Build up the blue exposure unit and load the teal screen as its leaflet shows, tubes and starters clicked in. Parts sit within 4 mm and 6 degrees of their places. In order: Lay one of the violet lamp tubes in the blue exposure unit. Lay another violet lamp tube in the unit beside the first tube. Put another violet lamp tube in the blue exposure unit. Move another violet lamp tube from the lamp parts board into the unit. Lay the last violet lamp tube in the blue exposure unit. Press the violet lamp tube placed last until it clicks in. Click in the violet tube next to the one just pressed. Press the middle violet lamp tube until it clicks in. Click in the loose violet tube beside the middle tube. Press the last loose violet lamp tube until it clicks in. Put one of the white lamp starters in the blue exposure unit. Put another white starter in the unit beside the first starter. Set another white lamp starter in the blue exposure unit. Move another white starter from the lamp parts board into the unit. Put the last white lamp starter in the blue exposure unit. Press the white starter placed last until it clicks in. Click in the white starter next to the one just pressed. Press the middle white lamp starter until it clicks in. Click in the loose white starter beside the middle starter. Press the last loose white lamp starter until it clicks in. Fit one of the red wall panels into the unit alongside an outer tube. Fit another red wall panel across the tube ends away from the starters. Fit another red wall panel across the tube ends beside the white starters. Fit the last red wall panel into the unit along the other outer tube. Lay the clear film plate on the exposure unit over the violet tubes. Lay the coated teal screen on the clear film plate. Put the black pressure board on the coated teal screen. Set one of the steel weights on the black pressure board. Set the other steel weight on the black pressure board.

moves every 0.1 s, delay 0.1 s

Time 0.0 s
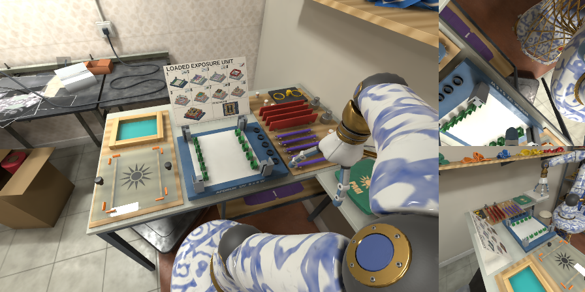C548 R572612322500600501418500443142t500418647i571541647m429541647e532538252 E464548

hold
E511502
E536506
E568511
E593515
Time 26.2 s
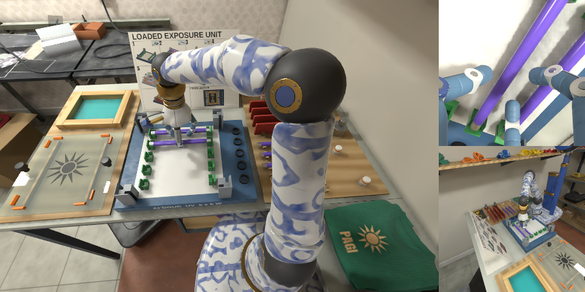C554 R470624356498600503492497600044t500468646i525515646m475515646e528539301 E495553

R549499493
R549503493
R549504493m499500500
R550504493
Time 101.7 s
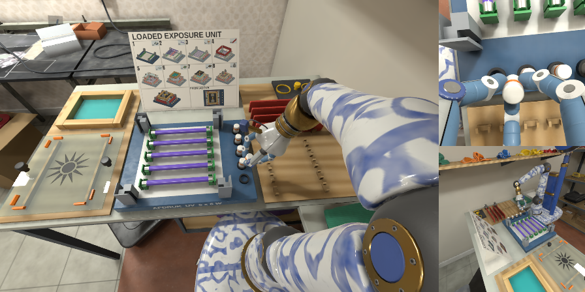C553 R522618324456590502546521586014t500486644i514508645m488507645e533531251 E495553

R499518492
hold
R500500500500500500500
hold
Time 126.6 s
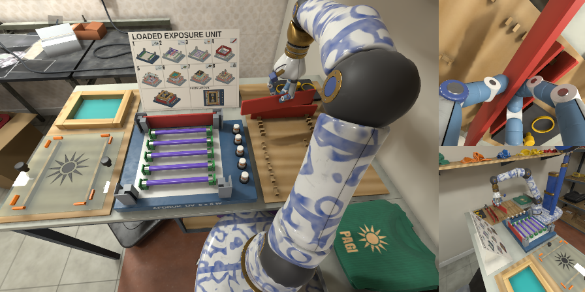C554 R551604379500600501472500596003t500488644i504507642m495506642e545538299 E495553

R450497482499484501500
R450497482499483501500
R449497482499483501500
R449497483499484501500e493497493
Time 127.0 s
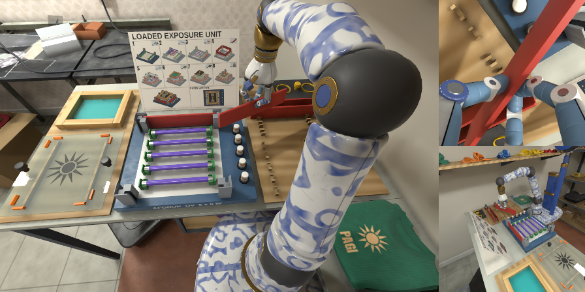C554 R529603372500600500449501586003t500488644i504507642m495506642e539535293 E495553

R451498483499484501500
R451497482500484501500
R450497482500484501500
R450497482499483501500
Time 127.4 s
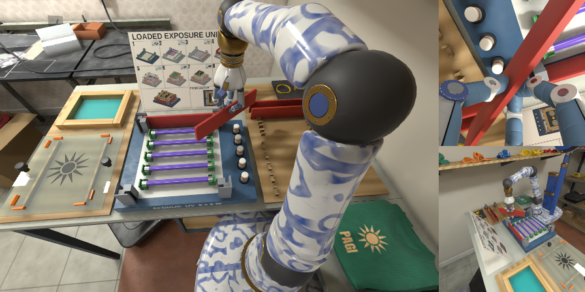C554 R507602365500600499429501571003t500488644i504507642m495506642e535534290 E495553

R450498483499483501500
R450497483499484501500
R451497483499484501500
R451498482499484501500
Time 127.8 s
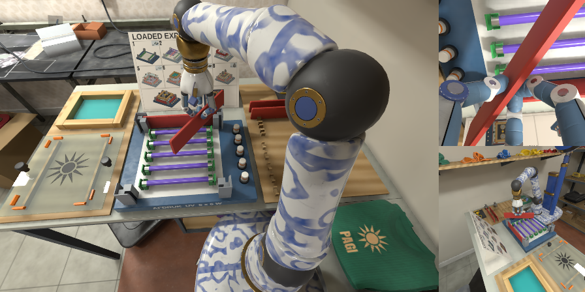C554 R484601358501600498414501551003t500488644i504507642m495506642e530535293 E495553

R451498482500484501500
R451498483500484501500
R450498483499483501500
R450498483499483502500
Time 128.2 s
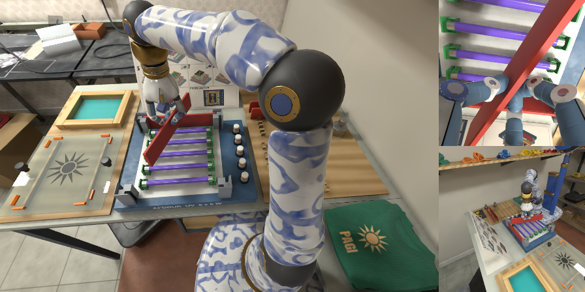C554 R462600350501600498404502528003t500488644i504507642m495506642e523538299 E495553

R450498483499484502500e474517518
R453500483500485501500e471519517
R461507486500487501500e474516512
R470513489500490501500
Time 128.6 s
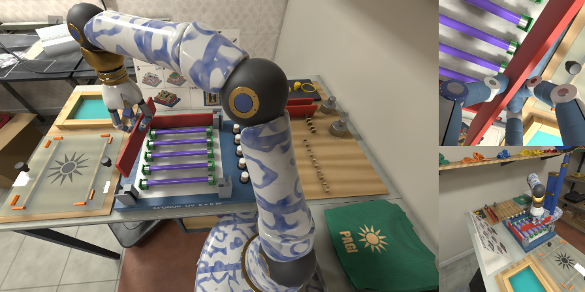C554 R440600343501600497400501504003t500488644i504507642m495506642e511546307 E495553

R485510495500495501500
R495503499
hold
hold
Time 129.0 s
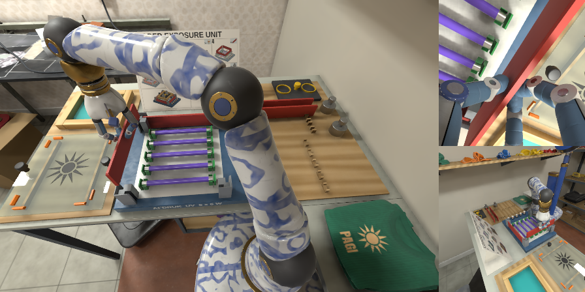C554 R432604340501600497400501494003t500488644i504507642m495506642e505549310 E495553

R499503501499499502500
R498507501498498503500
R499509501
R500509501499499501500
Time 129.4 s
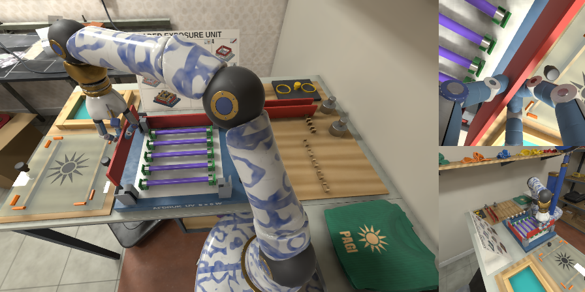C554 R431605341498600495400498493003t500488644i504507642m495506642e506549310 E495553

R501507501
R500504502
R500504501501500500500
R500506500502500500500
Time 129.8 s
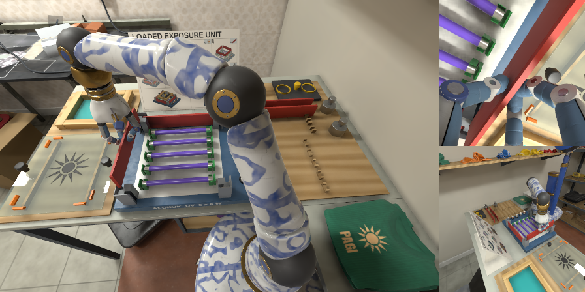C554 R431608341498600494400497492003t500488644i504507642m495506642e506550311 E495553

R501509499502500500500
R500511498503500500500
R500514498
R501518498
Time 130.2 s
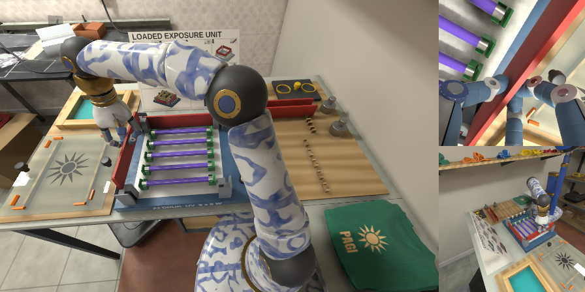C554 R431612341498600498400498492003t500488644i504507642m495507642e507549310 E495553

R501520498
R501520498t500537468
R501518499500501500500
R499520500
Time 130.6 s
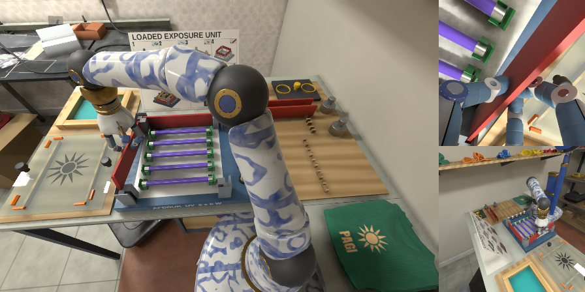C553 R431618341497600499400497491003t500490643i504508641m495508642e507549311 E495553

Rt500536470
R500512500
hold
hold
